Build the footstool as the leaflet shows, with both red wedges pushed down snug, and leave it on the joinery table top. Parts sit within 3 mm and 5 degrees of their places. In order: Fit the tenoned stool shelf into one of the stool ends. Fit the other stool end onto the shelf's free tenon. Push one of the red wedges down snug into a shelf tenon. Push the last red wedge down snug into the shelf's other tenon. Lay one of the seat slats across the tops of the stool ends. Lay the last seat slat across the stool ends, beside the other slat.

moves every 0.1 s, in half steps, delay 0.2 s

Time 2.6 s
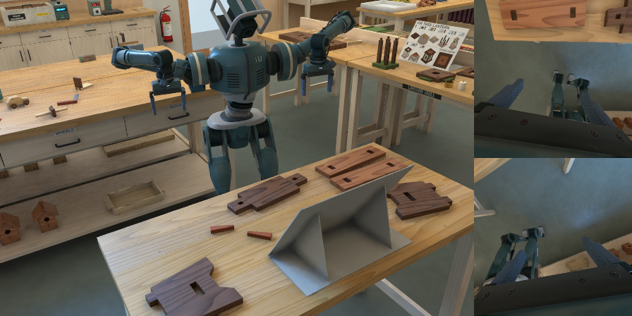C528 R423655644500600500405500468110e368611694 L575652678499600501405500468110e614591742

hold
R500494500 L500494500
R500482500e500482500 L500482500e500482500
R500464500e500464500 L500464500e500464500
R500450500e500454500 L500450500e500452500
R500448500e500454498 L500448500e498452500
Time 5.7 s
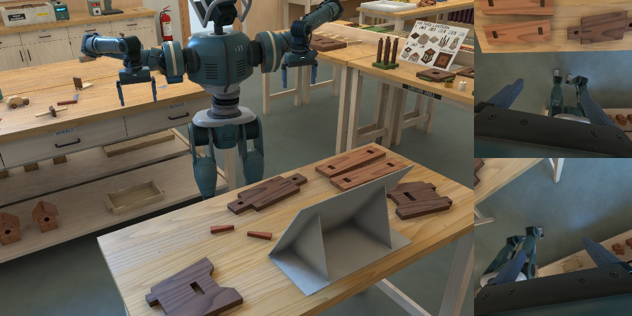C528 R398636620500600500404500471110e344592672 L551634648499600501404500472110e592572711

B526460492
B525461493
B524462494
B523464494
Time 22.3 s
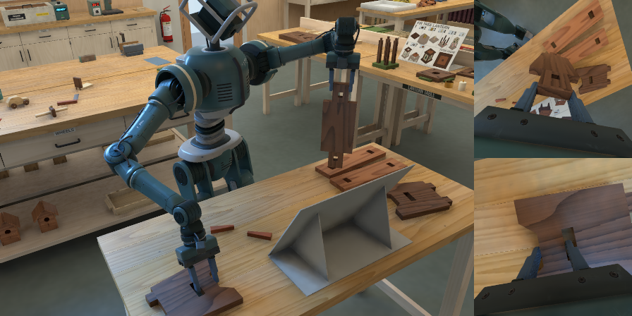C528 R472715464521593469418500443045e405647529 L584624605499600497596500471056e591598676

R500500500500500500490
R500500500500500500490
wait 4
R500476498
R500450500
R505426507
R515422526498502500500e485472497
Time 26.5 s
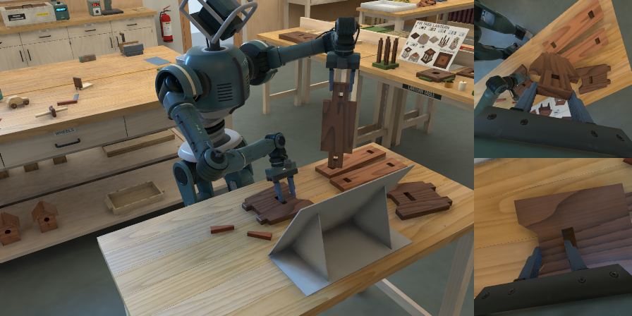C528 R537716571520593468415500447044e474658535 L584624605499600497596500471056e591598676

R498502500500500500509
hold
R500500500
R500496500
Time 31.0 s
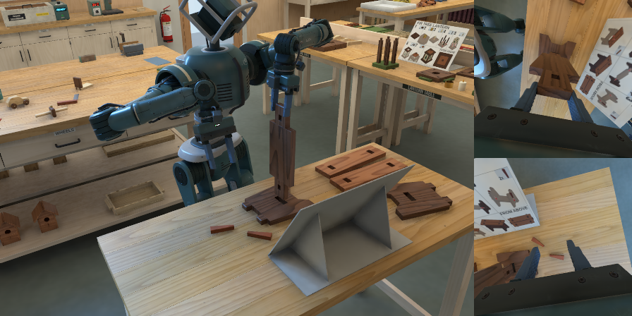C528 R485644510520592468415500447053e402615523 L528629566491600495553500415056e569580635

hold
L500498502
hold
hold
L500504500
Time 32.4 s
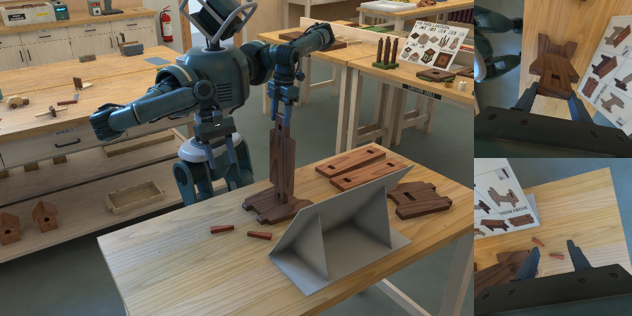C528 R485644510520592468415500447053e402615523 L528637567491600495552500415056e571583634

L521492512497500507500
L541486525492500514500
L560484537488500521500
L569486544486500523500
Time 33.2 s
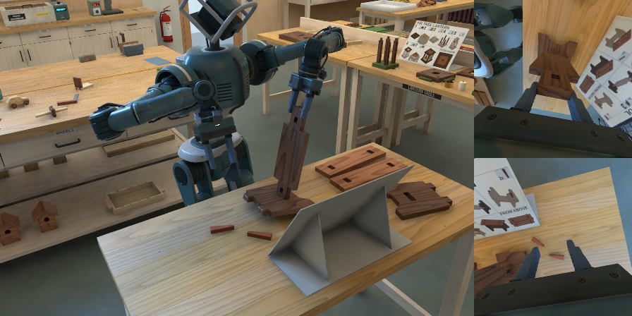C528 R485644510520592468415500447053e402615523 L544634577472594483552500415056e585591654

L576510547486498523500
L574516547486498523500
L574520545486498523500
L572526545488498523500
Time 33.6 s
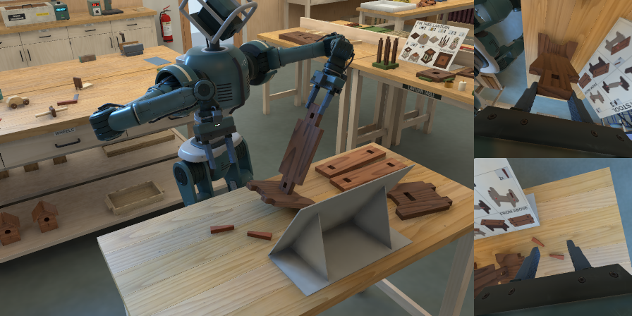C528 R485644510520592468415500447053e402615523 L560635586455585473552500414056e591601673

L569530544488498523500
R500500500500500502497 L569536544488498523500e497536547
R502494502 L567540542490498520500e495530538
R508488509 L567546542493498516500e495530527
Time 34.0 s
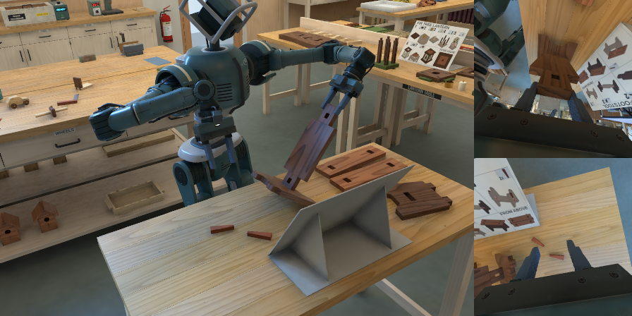C528 R485644510520593468415500447050e402615523 L576641596439570463551500414056e592613689

R528484529504500501500 L567552542e497524517
R549482552507500505500 L565556541502500500500e499516506
R564488567509500506500 L556554536506500497500e500512500
R569498572509500506500 L546548530506500497500e500512498
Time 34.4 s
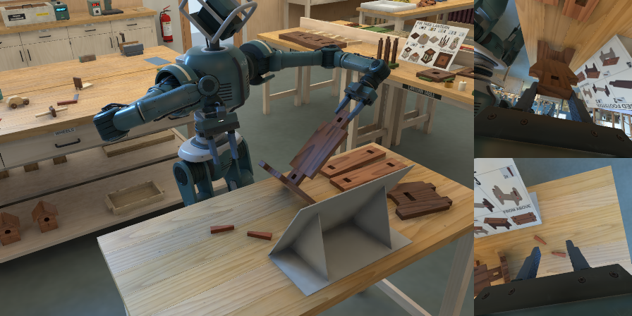C528 R489641514519593470415500447050e406614521 L589649604434564460552500414056e591618693

R570506576511500506500 L537542525506500497500e500508498
R570510576511500506500e601480485 L533540522506500497500
R570512576511500506500e595460494 L530540521506500497500
R570512576509502504500e594462500 L528538519506500497500
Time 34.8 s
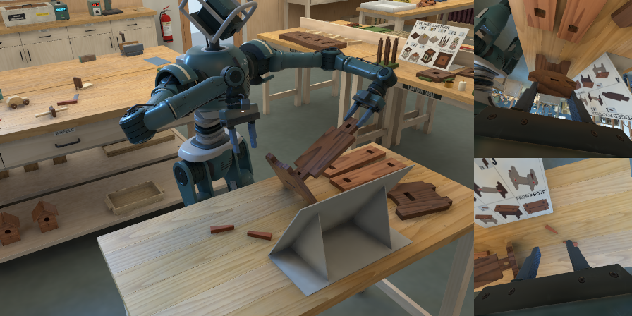C528 R503641529514596477415500447050e427614515 L598659609436566461552500415056e591620693

R570516576509502504500e599480506 L526538517
R569520574511500506500e598486512 L526538517504500497500
R569520574511500506500e593480519 L523538516506500497500
R569522574511500504500e592486525 L523538516
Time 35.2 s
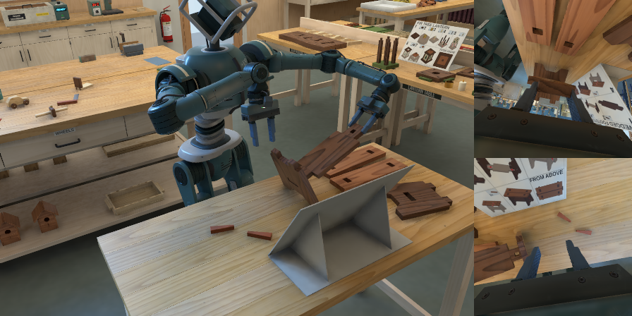C528 R519645547509598484415500448050e452606515 L605668613437568461552500415056e591623692

R567522575511500504500e591498529 L523540516506502499500
R567526575511500506500 L524544518506502499500
R567530573509500504500 L521550516506502497500
R567532573509500504500 L522554518
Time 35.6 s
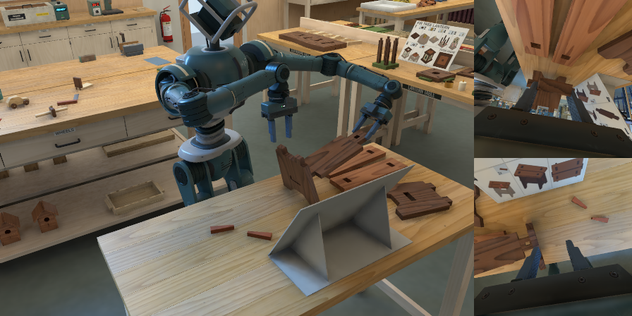C528 R531649561505599491414500448050e467605519 L609675616438569462552500415056e591625690

R564536569509500504500 L524562518506502497500
R557540562509500504500 L524570518506502497500
R538538542 L519566515506502497500
R521530523504500499500 L512554512504502497500
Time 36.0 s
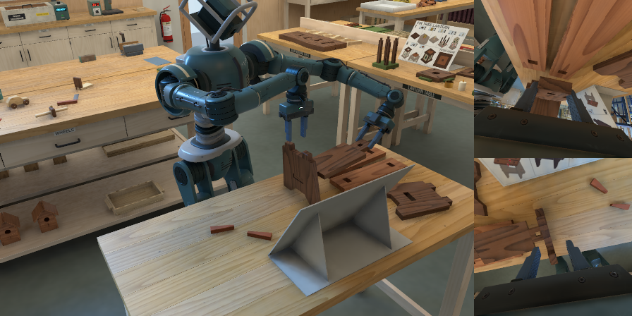C528 R545656575501600497414499448050e485608528 L614687619440571463552501415056e591629686

R508516509 L505528507504502497500
L500508502
R500500500
hold
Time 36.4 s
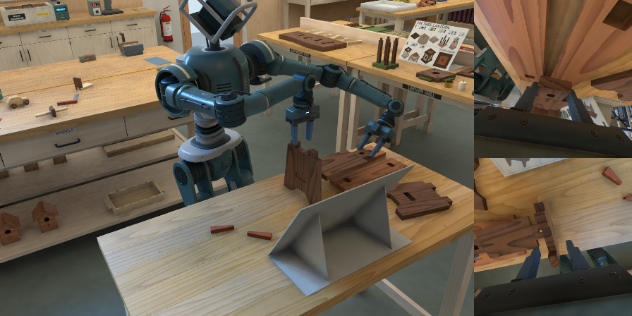C528 R549661580500600500414500448050e491612533 L617697621441572464552501415056e590635681

hold
R504516501500498500500 L500498502500502500500
R509534502
R509548504500498502500
R505554503500498500500
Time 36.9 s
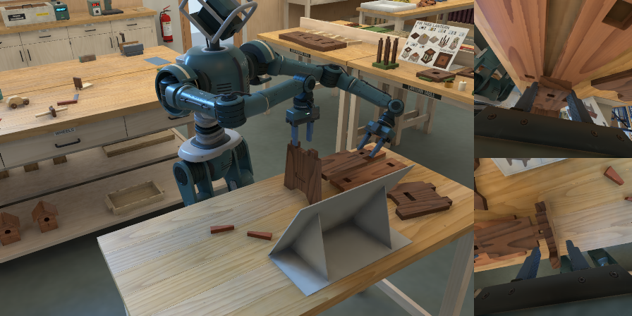C528 R550664580500600500415500448050e491613533 L617697621441573464552501415056e590634681

R502556502
R500554500500498500500
R500548500
R500540500 L500500500
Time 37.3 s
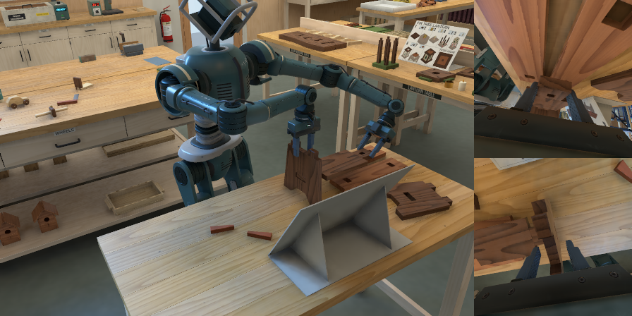C528 R551674581500600500415500447050e492618534 L617697621441573464552501415056e590634681

R500522500
hold
hold
R500500500500500500460
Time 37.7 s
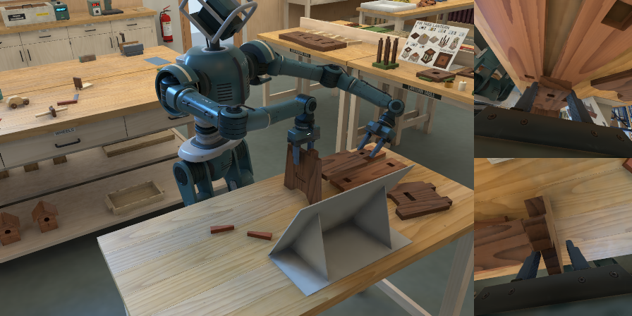C528 R551681581500600500416500446050e492622534 L617697621441572464552501415056e590635681

R500500500500500500460
R500500500500500500460
R500500500500500500462
hold
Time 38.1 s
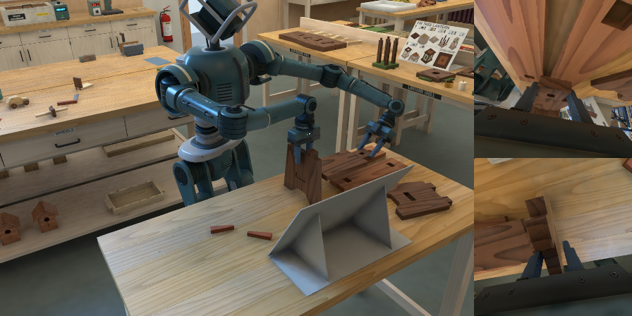C528 R551681581500600500416500446034e492622534 L617697621441572464552501415056e590635681

hold
hold
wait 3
L489498494
L477496486
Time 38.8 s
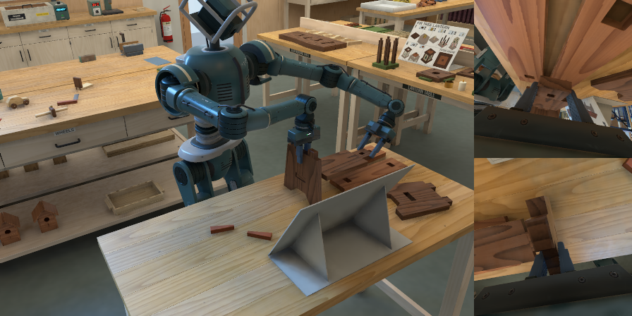C528 R551681581500600500416500446020e492622534 L617697621441572464552501415056e590635681

L470496481
L470496481
L470496481498502502500
L470496481e500490510
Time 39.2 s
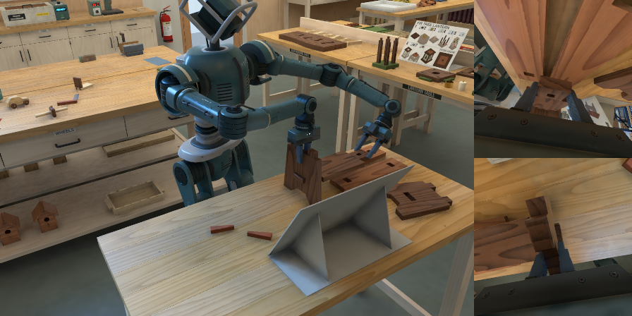C528 R551681581500600500416500446020e492622534 L613697618441573465552501415056e590634684

L470496481e500492508
L472496483e498498509
Le499498506
L493498497
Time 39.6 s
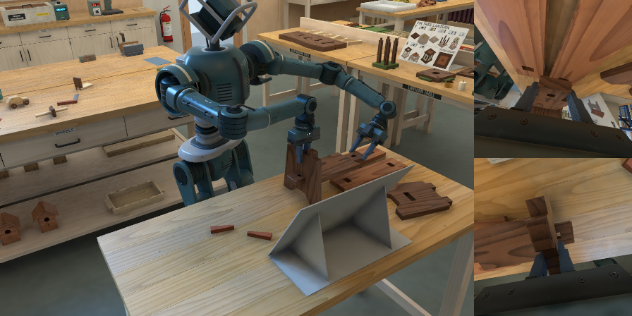C528 R551681581500600500416500446020e492622534 L607696614441572464552501415056e590633686

hold
hold
L498500498500500500524
hold
hold
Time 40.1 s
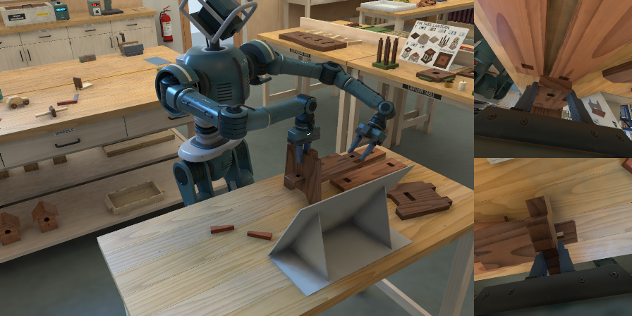C528 R551681581499600500415500447020e492622534 L605696613441572464552501415056e590633687

hold
hold
hold
R500494500 L503492504
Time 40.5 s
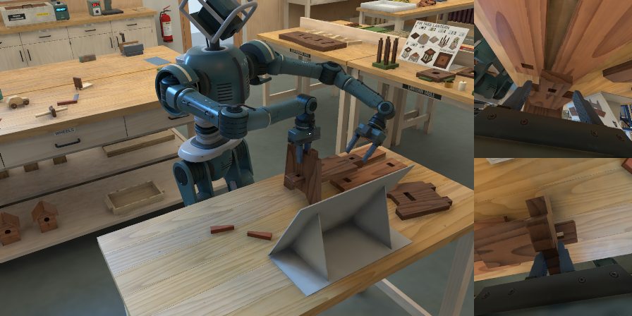C528 R551681581499600500415499447020e492622534 L605696613441572464552501415080e590633687

R500486500 L512476508
R500474500 L519460513
R502464502 L523452514
R501462504 L523448514
R500460502501500496500 L525448514
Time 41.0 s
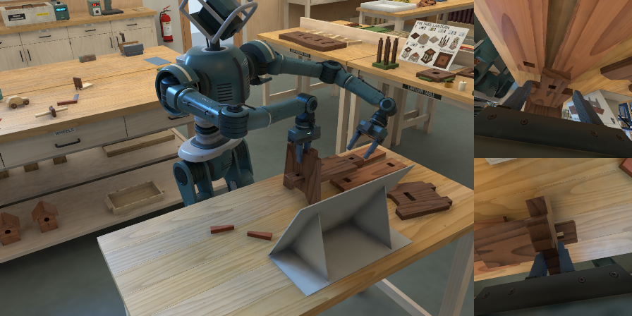C528 R551679580498600499416498446020e493620534 L608690615441572464552501415080e590631688

R502462500 L523452514
R502468500 L519460513e504478499
R500480502 L512472508
L505486503
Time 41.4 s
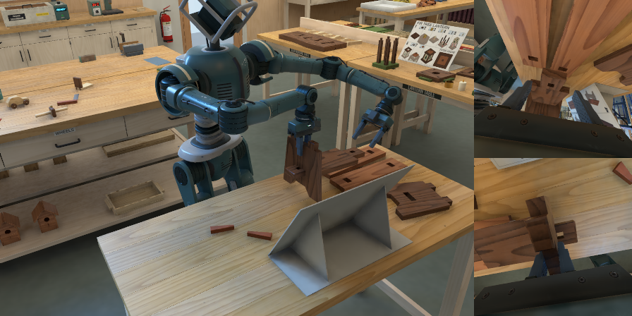C528 R551672580499600499416499446020e492617534 L612681618441573464552501415080e591628688

hold
R500494500503500495500 L500500500
hold
hold
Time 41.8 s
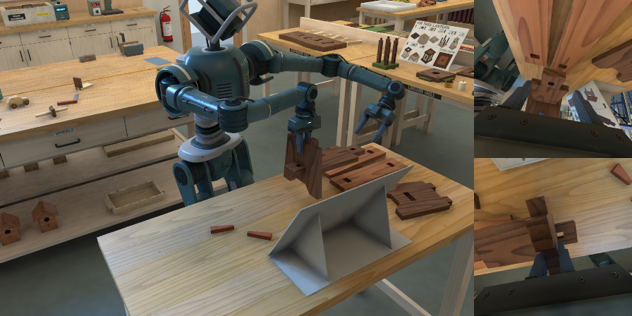C528 R551671581499600499416499446020e492617534 L614677619441573465552501415080e591625688

hold
hold
R501494504
hold
hold
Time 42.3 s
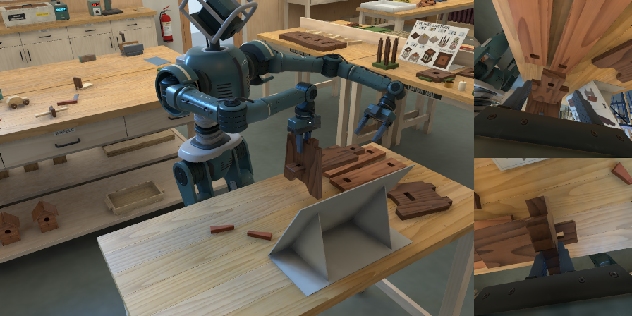C528 R551671580500600500416500446020e492617534 L614678619441573465552501415080e591625688

hold
B499501499
B499503495
B498507489
B497511483
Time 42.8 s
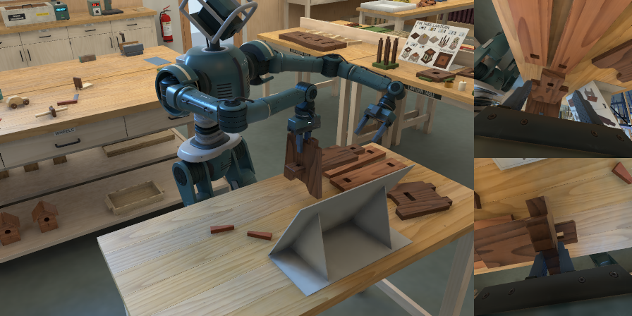C528 R550671581500600500415500447020e492617534 L614678618441573465552501414080e592626688

B496515478
B496519472
B495522467
B494525462
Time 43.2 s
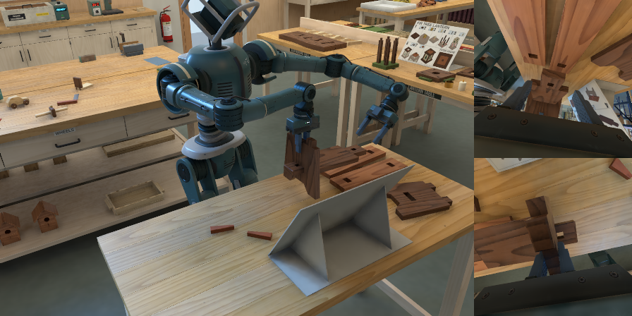C528 R549670581500600500412500452020e488617538 L615678615439573469546501411080e597626686

B493528457
B493531453
B493534450
B493536447
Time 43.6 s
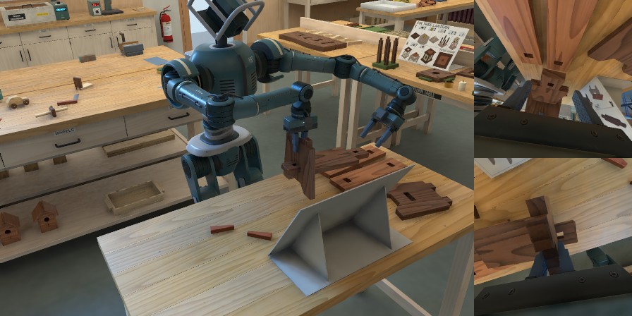C528 R547670582500600500408500461020e483617544 L616678608436573475537501407080e604626682

B492538444
B492539441
B491540440
B491540439
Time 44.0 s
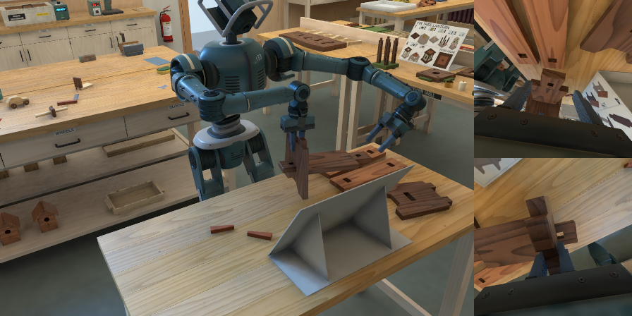C528 R545671583500600500403500476020e475617556 L617678599433573485522501402080e616626673

B491541438
B492541438
B492541439
B492540440
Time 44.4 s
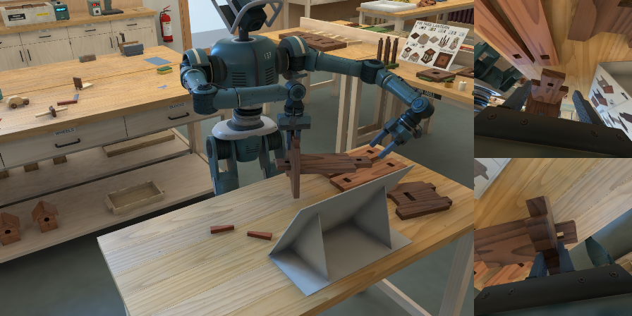C528 R542670586500600500400500496020e467617575 L615678587431573499502501400080e631626658

B492538442
B492537444
B492535447
B493533450
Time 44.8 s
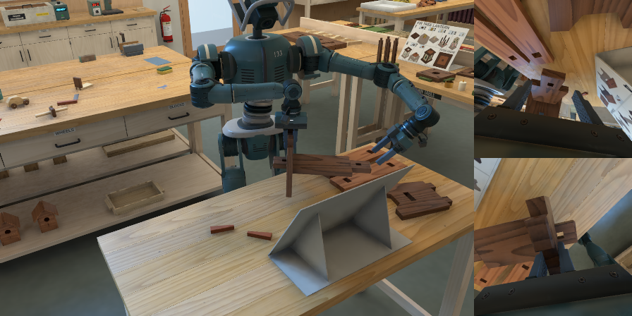C528 R539670588500600500401500513020e465617590 L612678577432573511485501401080e639626644

B493530454
B494528458
B494525463
B495522468
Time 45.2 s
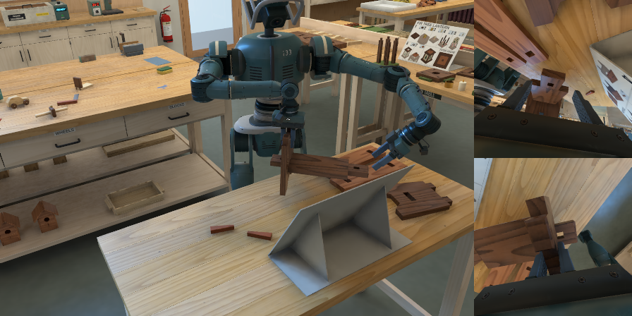C528 R538671591500600500404500527020e464617603 L608678569434573520471501404080e645626633

B496518473
B497514478
B497510483
B498507489
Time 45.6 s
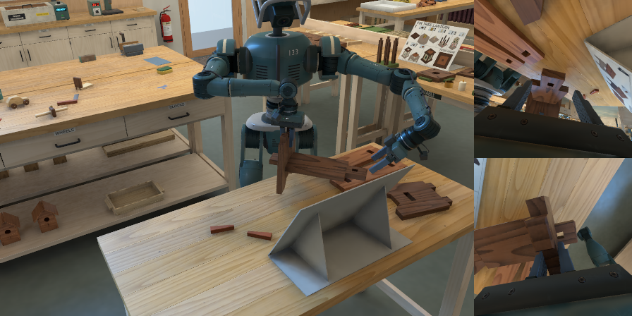C528 R538671592500600500406500534020e465617610 L606678565436573525464501407080e647626625

hold
hold
hold
hold
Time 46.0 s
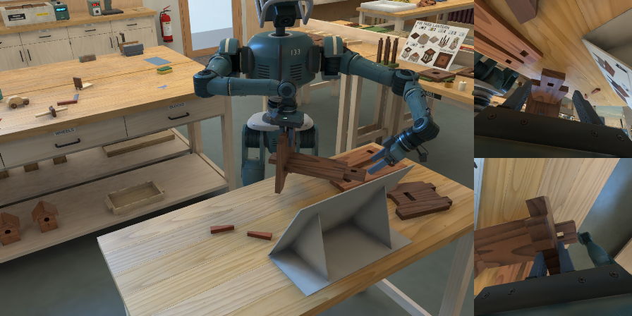C528 R537671592500600500407500536020e465617612 L605678564436573527462501408080e648626623

hold
hold
L515488505499496496493
L535478514500492492500
R500494502 L565482522500484488500
